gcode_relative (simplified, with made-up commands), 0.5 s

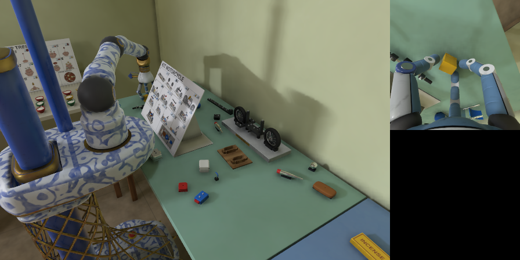R 394 540 28, 0 0 -100, 94 34 0, 35, tips 0 -41 146, 15 9 146, -15 9 146. Base. Camera -29 -804 674, 40 74 -54, 87 -49 -3

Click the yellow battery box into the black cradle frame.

G91 G1 X-0.1 Y0.2 Z-0.5 A0.0 B0.0 C0.0 S22.2
M100 (thumb) 0.0 7.4 0.2
M100 (index) -6.0 -3.7 0.1
M100 (middle) 5.3 -2.8 0.1
